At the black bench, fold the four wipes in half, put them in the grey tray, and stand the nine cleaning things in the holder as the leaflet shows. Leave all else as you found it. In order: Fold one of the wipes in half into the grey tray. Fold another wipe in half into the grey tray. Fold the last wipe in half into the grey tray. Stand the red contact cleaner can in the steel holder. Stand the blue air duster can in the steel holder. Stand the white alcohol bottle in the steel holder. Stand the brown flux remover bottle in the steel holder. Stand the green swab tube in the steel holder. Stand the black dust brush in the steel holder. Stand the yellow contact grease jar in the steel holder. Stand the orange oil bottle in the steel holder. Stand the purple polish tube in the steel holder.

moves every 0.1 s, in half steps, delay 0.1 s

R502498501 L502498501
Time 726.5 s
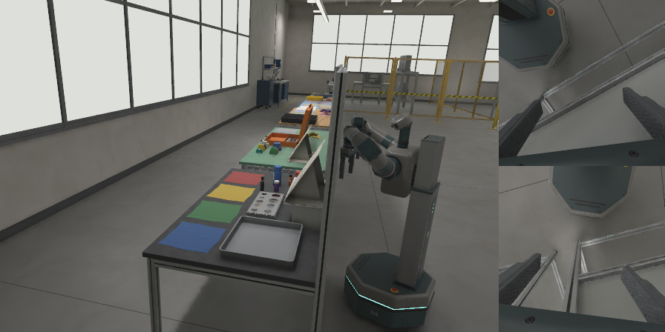C518 R688669841500600500439500421128e718616920 L651669754500600500439500421128e651606669

B498502500
B491506500
L503498497 B482513500
B472519500
R506496492 B464525500
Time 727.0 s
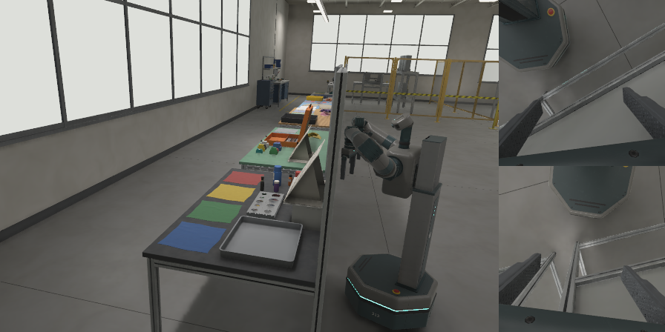C518 R690669836500600499439500421128e719616915 L653669749501600499439500421128e652607665

R504498495 B457530500
B452535500
B448537499
B445539499
B444540500
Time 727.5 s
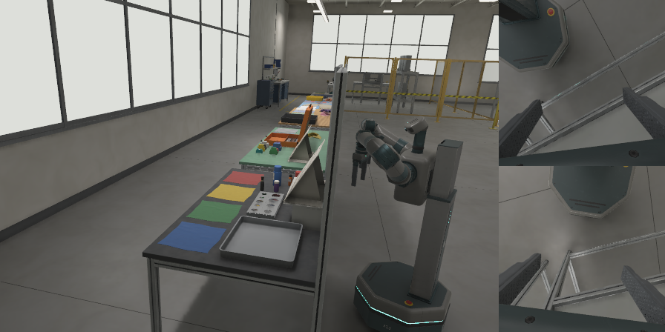C518 R699669807500600500439500421128e727616889 L662669720501600500439500421128e661607638

B444540500
B446538500
B450535500
L503498503 B455531500
B462527500
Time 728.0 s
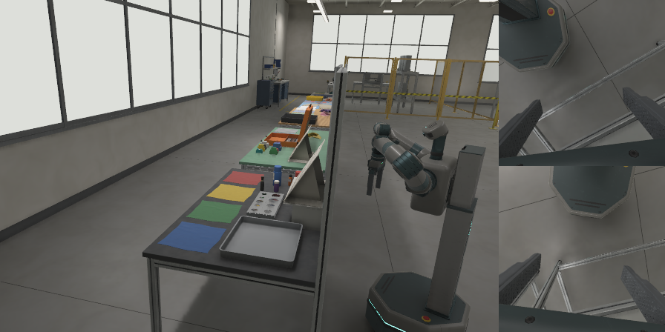C518 R709669774500600500439500421128e738616855 L672669687500600500439500421128e671606605

B469522500
B478516500
B487509500
B495504500
B498504500
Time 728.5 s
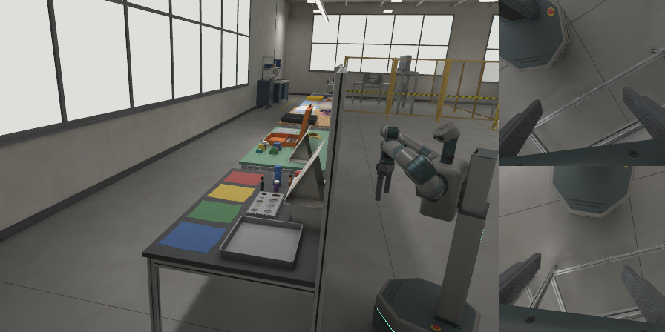C518 R714669759500600500439500421128e743616839 L676669672500600500439500421128e676606589

B497508500
B494514500
B491520500
B488525500
B485530500
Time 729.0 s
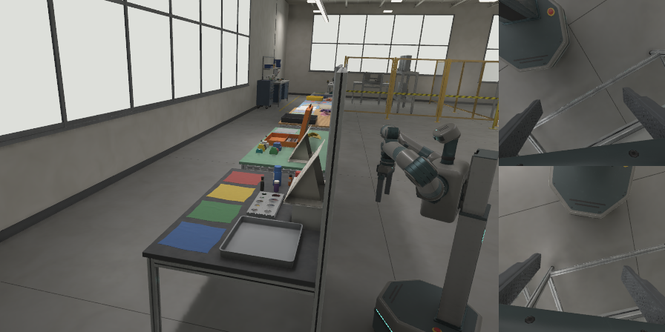C518 R712669753500600500439500421128e742616832 L675669665500600500439500421128e675607582

B484534500
B482539500
B480543500
B477548500
B476552500
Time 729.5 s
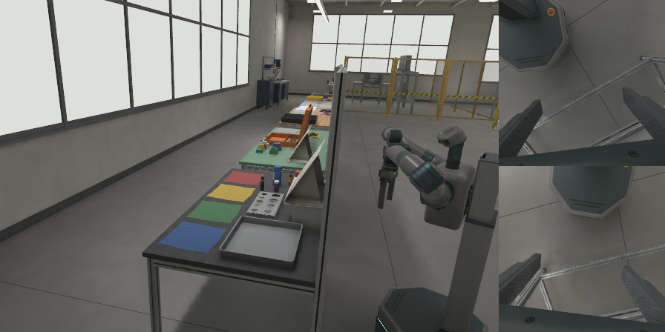C518 R707669731500600500439500421128e737616812 L670669644500600500439500421128e670607562

B474555500
B473558500
B471561500
B471563500
B470565500
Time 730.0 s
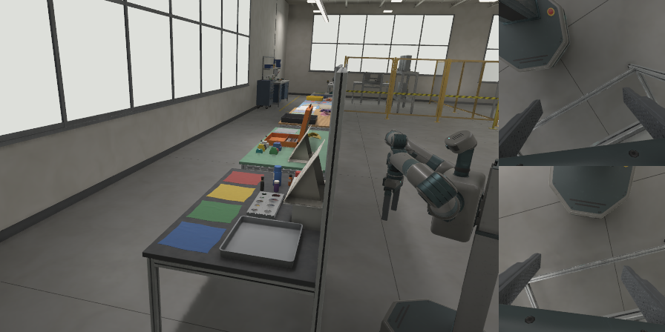C518 R700669699500600500439500421128e730616780 L663669611500600500439500421128e663607530

B469567500
B467568500
B467569500
B467570500
B468570500
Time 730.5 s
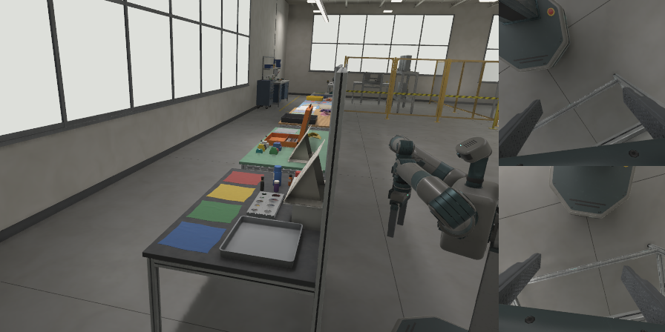C518 R692669660500600500439500421128e722616742 L654669573500600500439500421128e655607492

B468569500
B468568500
B468567500
B469565500
B470563500
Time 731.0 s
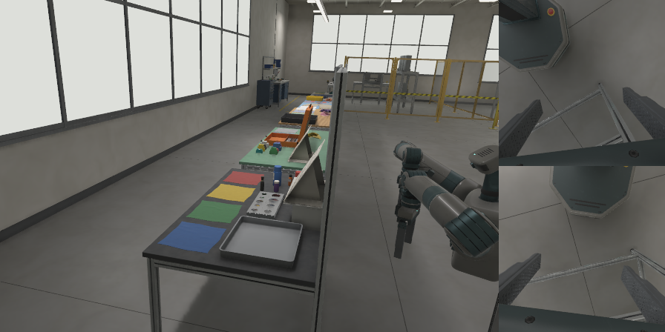C518 R683669621500600500439500421128e713616703 L646669534500600500439500421128e646606453

B472561500
B473558500
B474555501
B476551501
B478547500
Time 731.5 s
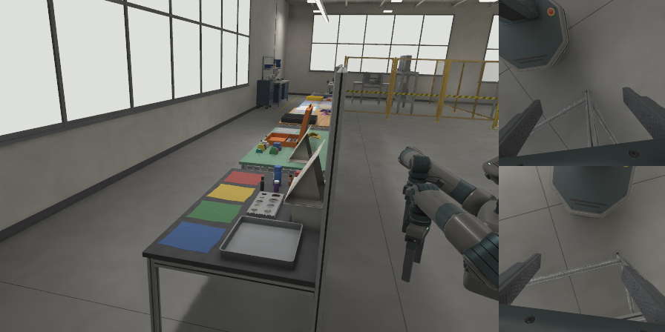C518 R675669588500600500439500421128e706616669 L638669500501600500439500421128e639606419

B480543500
B482539500
B484535500
B486530500
B488525500
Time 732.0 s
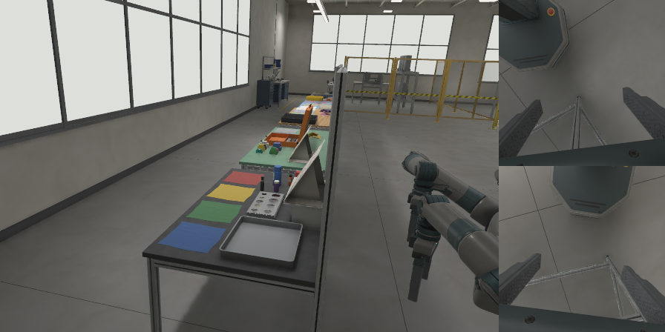C518 R670669565500600500439500421128e700616646 L633669478501600500439500421128e633606395

B491519500
B493514500
B496509500
hold
hold
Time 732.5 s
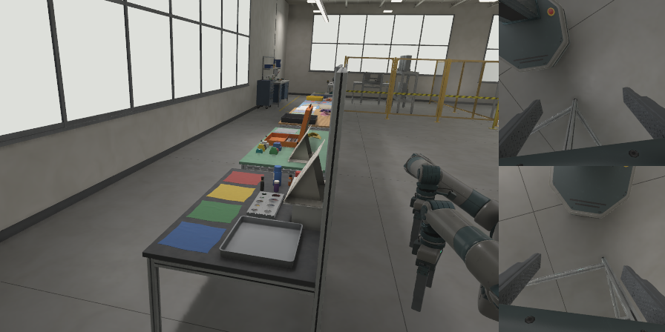C518 R669669557500600500439500421128e698616635 L631669469500600500439500421128e631606385

hold
hold
hold
hold
B500502499
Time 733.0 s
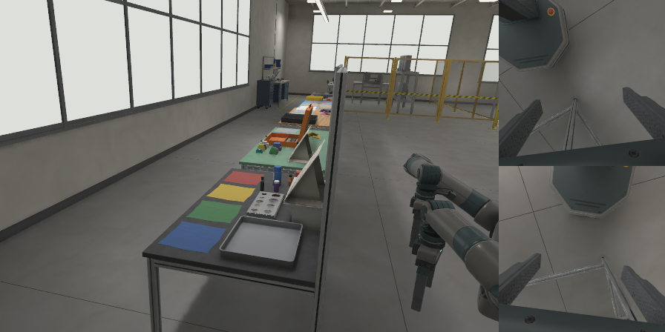C518 R668669557500600500439500421128e698616635 L631669469501600500439500421128e631607385

B499506496
B498511493
B497516490
B496521488
B496525485
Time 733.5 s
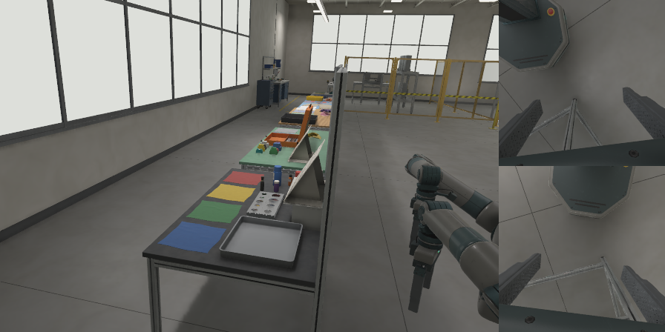C518 R667669554500600500437500422128e698616632 L628669467500600500437500422128e627607383

B495529482
B495533479
B494537477
B494541474
B493545472
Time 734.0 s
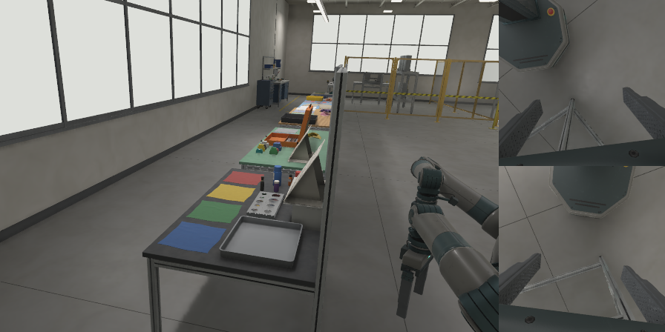C518 R663669544500600500432500427128e699616620 L618669460500600500432500427128e611607377

B492549470
B492553468
B492556465
B491559463
B491562461
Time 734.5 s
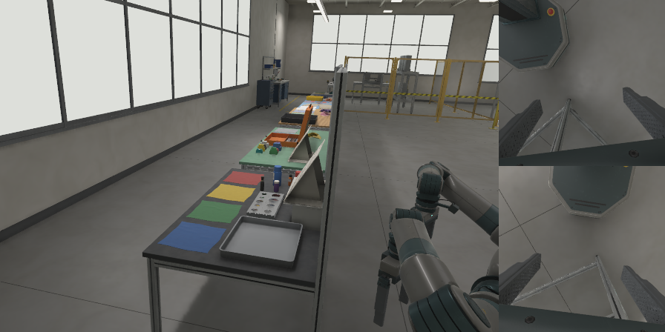C518 R655669529500600500424500436128e700616601 L600669451500600500424500436128e585607369

B491565460
B490567459
B490569457
B490571455
B490573455
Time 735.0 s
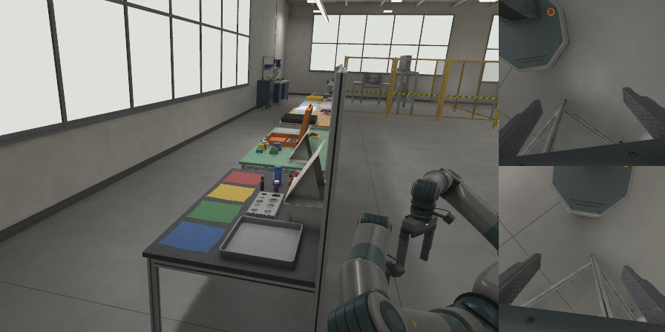C518 R642669511500600500415500448128e698616576 L576669442500600500415500448128e549607364

B489574454
B490576453
B490577452
B489577452
B489577452
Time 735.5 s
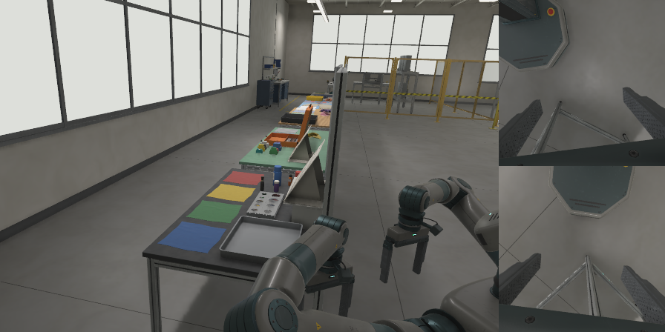C518 R624669493500600500407500463128e690616548 L547669437500600500407500463128e508606364

B489577452
B489577453
B489577453
B490576453
B490575453
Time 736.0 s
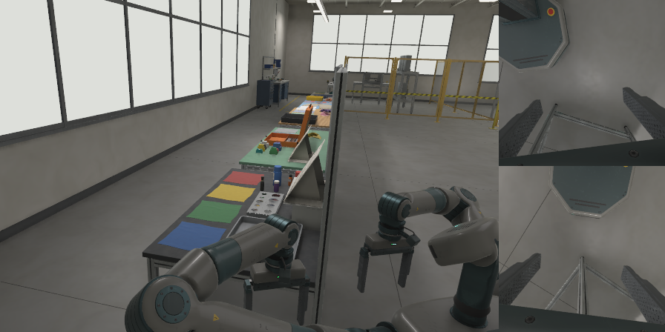C518 R603669478500600500402500480128e678616521 L517669437500600500402500480128e466606372

B490573454
B490572456
B490570457
B490568458
B491565459
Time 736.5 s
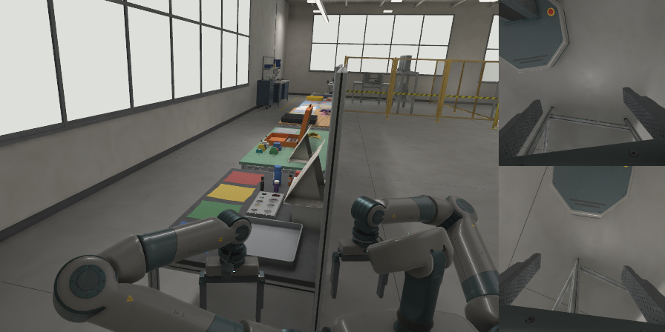C518 R581669468500600500400500496128e662616498 L490669441500600500400500496128e428606386

B491562461
B491560463
B491557465
B492554467
B492550469
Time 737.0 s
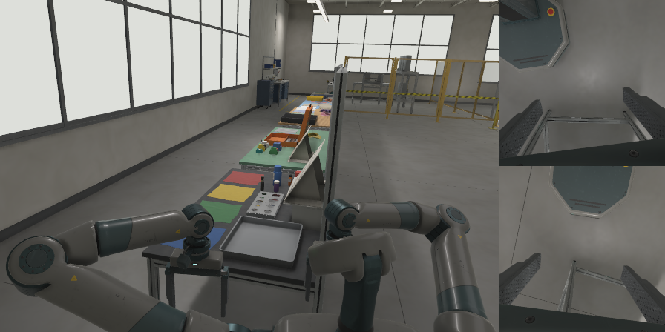C518 R562669463500600500401500510128e645616481 L467669448500600500401500510128e398606402

B493546471
B494542473
B494538476
B494534479
B495530481
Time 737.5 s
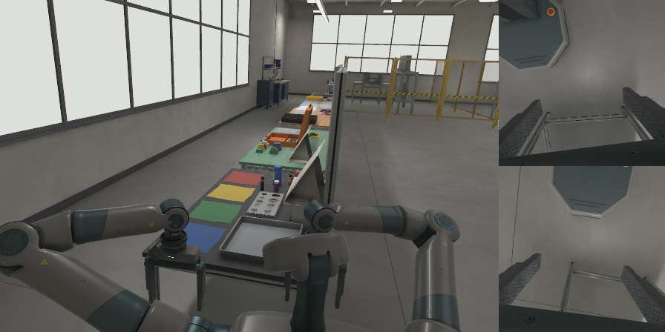C518 R547669461500600500402500520128e632616469 L452669456500600499402500520128e378606417

B496526484
B496522487
B497517490
B498512492
B499508495
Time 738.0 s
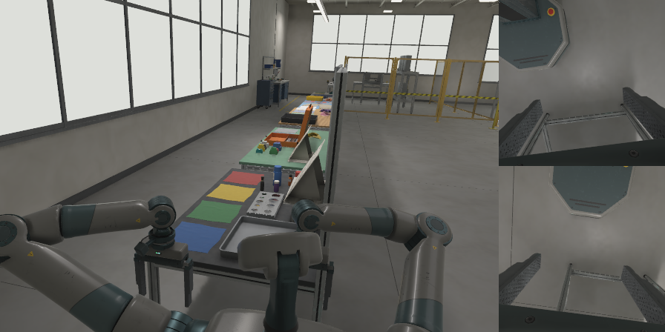C518 R540669460500600500403500525128e624616464 L445669460500600499403500525128e368606426

hold
B500504500
B500510500
B500518500
B500526500
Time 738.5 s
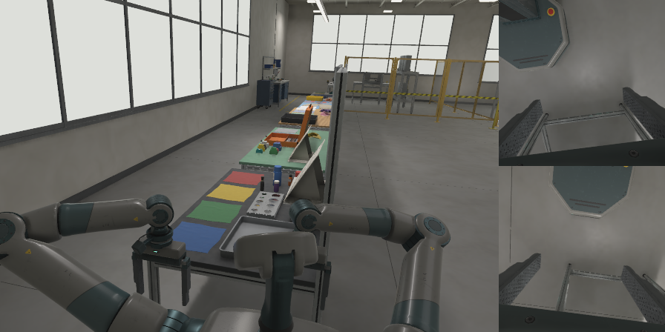C518 R537669460500600500403500525128e621616464 L442669461500600500403500525128e364606428

B500533500
B500540500
B500546500
B500552500
B500558500
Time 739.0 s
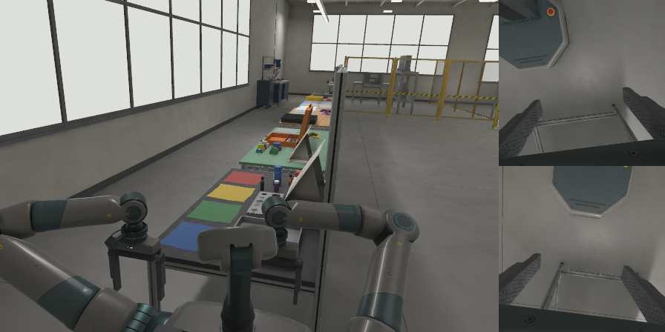C518 R517669466500600500403500525128e603616469 L422669466500600500403500525128e347607433

B500562500
B500566500
B500569500
B500571500
B500573501
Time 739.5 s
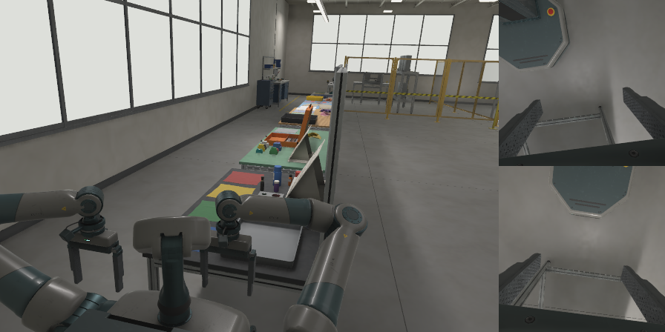C518 R484669474500600500403500525128e571616477 L389669475500600500403500525128e315607441

B500574501
B500573500
B500572500
B500570500
B500568500
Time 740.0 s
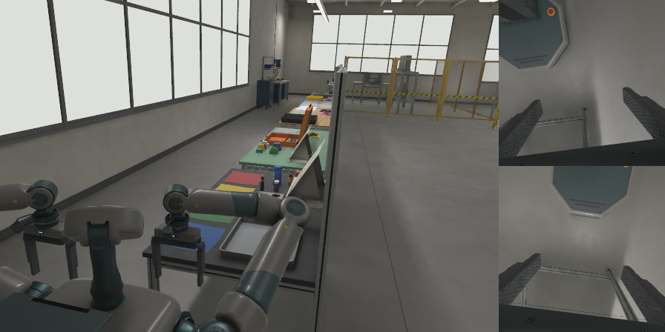C518 R447669484500600500403500525128e534616487 L352669484500600500403500525128e278606451

B500564500
B500560500
B500555500
B500550500
B500544500
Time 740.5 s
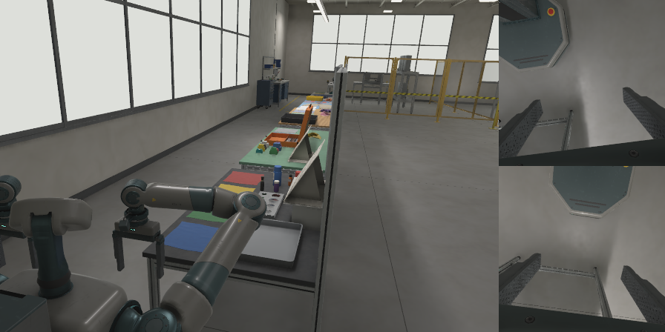C518 R416669492500600500403500525128e502616495 L321669492500600499403500525128e246606459

B500537500
B500530500
B500523500
B500515500
B500507500
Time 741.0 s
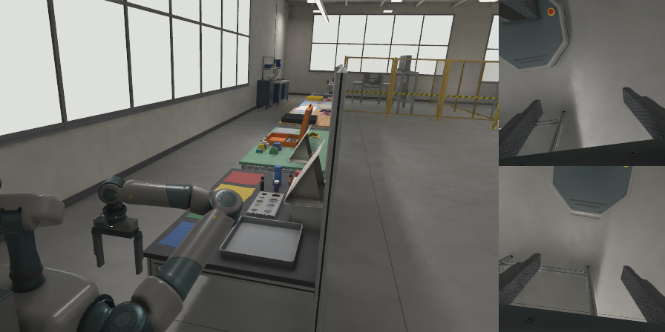C518 R400669496500600500403500525128e484616500 L305669497500600499403500525128e228606464

hold
hold
hold
hold
hold
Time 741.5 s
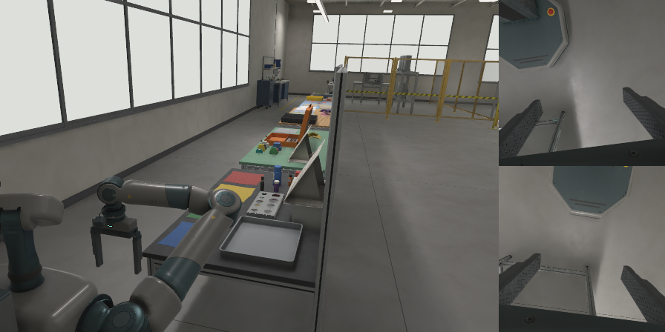C518 R399669497500600500403500525128e483616500 L304669497500600500403500525128e226606464

R501494498 L501494498
R503486497e502490501 L503486497e501486503
R503474497e502478501 L502472496e501474503
R502460496e502462501 L502458496e501460503
R502448496e500452500 L501446498e502450501
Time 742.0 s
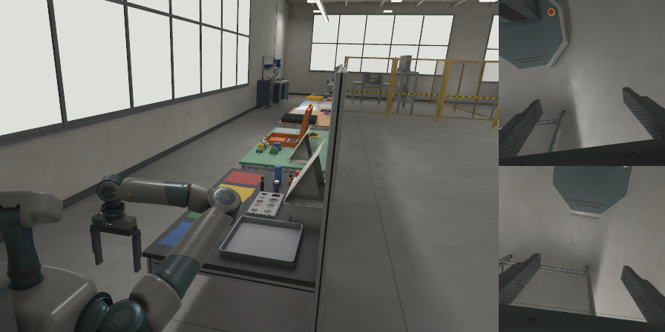C518 R399667497500600500403500525128e483614500 L304667497500600500403500525128e226605464

R501434498e498442499 L501434498e503442499
R501432498e498440499 L501432498e503438499
R501434498e500440500 L502434496e502438501
R502436496e500442500 L502436496e502438501
R502440496e500444500 L502440496e501442503
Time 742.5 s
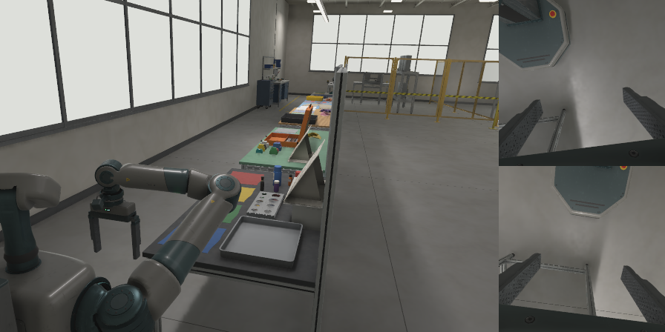C518 R399655497500600500403500525128e482603500 L304654497500600500403500525128e226594463

R502440496e500444500 L502440496e501442503
R501442498e500444500 L502440496e501442503
R501442498e499446502 L501442498e501442503
R501442498e499446502 L501442498e501442503
R502442496e499446502 L501442498e501442503
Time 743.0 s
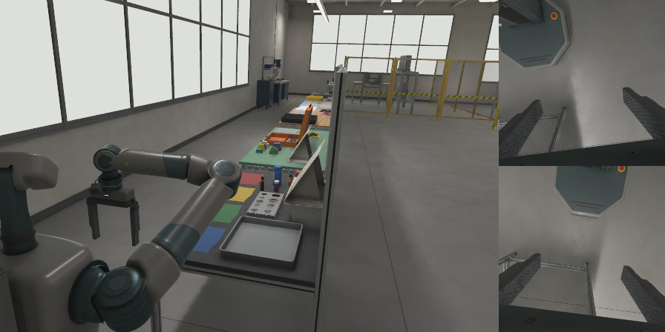C518 R399643497500600500403500525128e482592500 L304643497500600499403500525128e226583463

R502442496e500444500 L502440496e501442503
R502442496e500444500 L502442496e501442503
R502440496e500444500 L502440496e501442503
R502440496e500444500 L502440496e501442503
R501442498e499446502 L502442496e501442503
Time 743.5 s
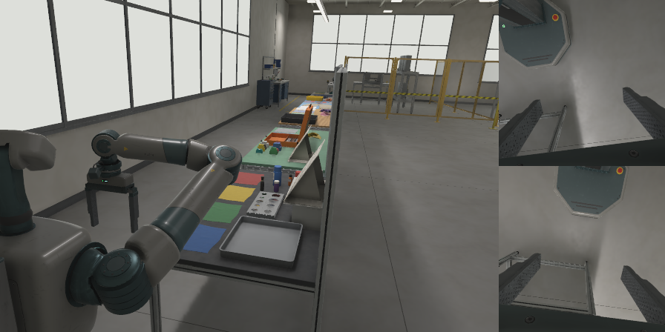C518 R399632497500600500403500525128e482581500 L304632497500600499403500525128e226571463

R501442498e499446502 L502442496e501442503
R501444498e501446503 L501444498e500442504
R502450496e501448503 L503450499e499444506
R502460496e501458503 L503460499e499454506
Re501474503 L502474496e499470506
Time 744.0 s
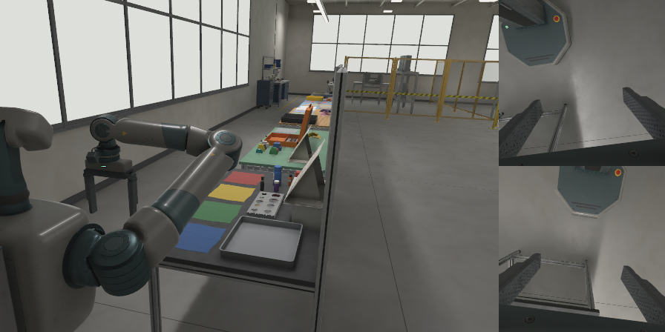C518 R399621497500600500403500525128e482569500 L304621497500600499403500525128e226560464

hold
R503494497
hold
hold
hold
B500502498
